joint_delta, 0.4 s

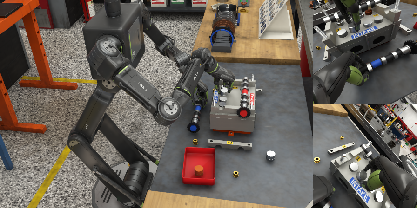R joints 51 16 -61 105 27 -87 48, 480 24 120, 1 2 -100, 94 34 1, 16, tips 15 26 124, 15 67 125, 6 45 63, -10 43 56, -22 42 51. L joints 18 35 -53 126 17 -73 71, 354 47 17, -12 -37 -92, -99 3 12, 6, tips 15 -38 120, 14 -74 124, 6 -45 62, -10 -43 56, -22 -41 51. Torso joints 463. Base. Camera 559 -1371 1026, -23 79 -57, 97 22 -7

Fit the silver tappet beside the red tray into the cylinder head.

R493502497497492511500499t500499500i500501500m500500500r500500500l500500500 L500500499497502500499501t500499500i500498500m500500500r500500500l501500500 B500500500
